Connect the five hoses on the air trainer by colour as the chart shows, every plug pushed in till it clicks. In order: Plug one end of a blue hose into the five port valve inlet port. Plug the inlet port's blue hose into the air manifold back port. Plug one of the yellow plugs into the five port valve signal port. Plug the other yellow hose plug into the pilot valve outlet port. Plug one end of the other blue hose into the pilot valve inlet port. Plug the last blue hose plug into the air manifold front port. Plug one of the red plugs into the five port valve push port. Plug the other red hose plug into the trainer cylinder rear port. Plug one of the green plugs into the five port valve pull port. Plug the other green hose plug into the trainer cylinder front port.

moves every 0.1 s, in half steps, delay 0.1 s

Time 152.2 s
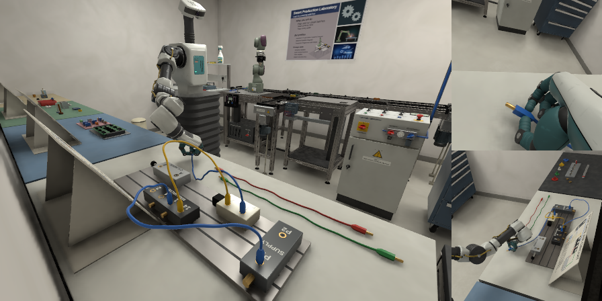C522 R467587454493597524597502522001t519535606i518557607m506545564r490541557l478541552e428529510

R480470491507526528500t501516491i504484490m500501497r500501498
R479474493505526527500t500512493i502488492
R478476494505526527500m500500499r499501499
R480476495505526527500i501487492m500500501
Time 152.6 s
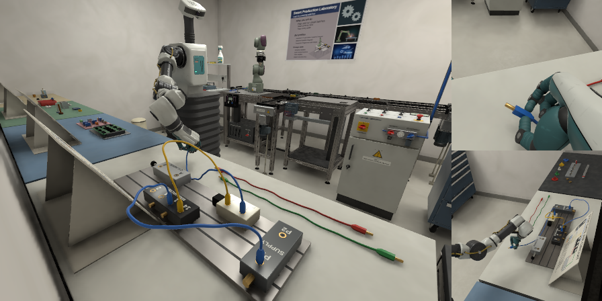C522 R463581451480593531598519505002t518534606i522557608m506546561r490542555l478542550e429527509

R484474497506528525500
R486472498506528525500
R487470499506526525500
R490472502505520522500t503512493l500500501
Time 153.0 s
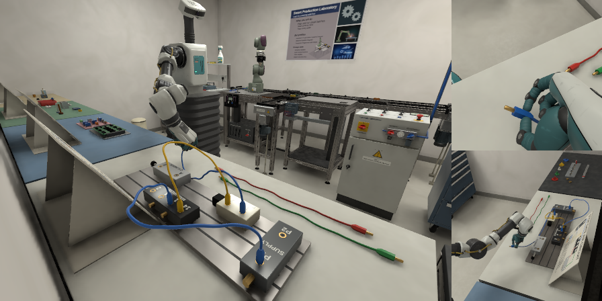C522 R459577450471587540593536488002t517534606i521557608m506546562r490543555l478542550e431525508

R494478504505516518500
R496486505
hold
hold
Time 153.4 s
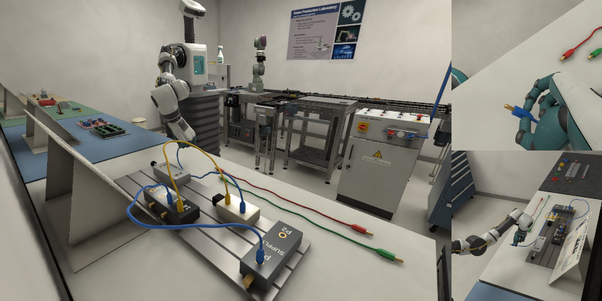C522 R458573450467583546587545481002t518534606i521557608m506546562r490543555l478542551e433523507

hold
hold
B504500502
B511499505
B518498508
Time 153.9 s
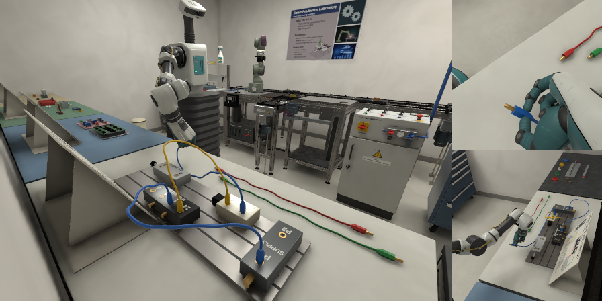C522 R459573450467583545587545481002t518534606i521556608m506546562r490543555l478542551e436523506

B525498511
B532497514
Rt503513493m500499501 B538497517
B542497519
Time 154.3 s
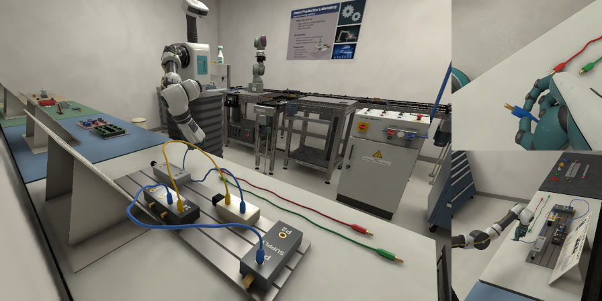C522 R473573442465583544588545484002t518534606i521556608m506546562r490543555l478542551e449523496

B544497520
B545496520
B544496520
B543496519
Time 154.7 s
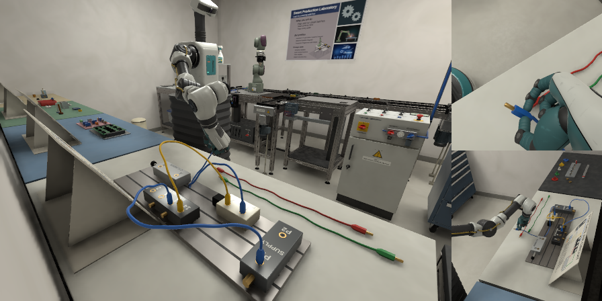C522 R497574430463583542589545490001t519534606i521556608m506545563r490543555l478542551e469523483

R497494505 B540497518
B537497517
B530498514
B524498511
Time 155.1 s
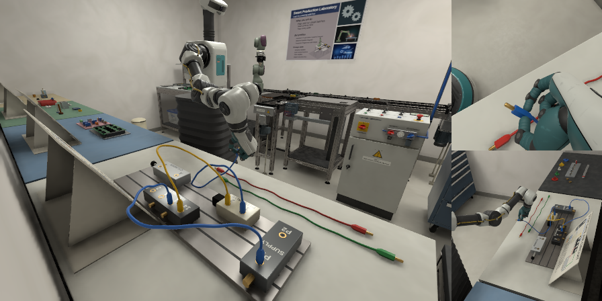C522 R518574420460583540589545494001t519534606i521556608m506545563r490543555l478542551e486524473

B517498507
B509499504
B504499502
B507498503
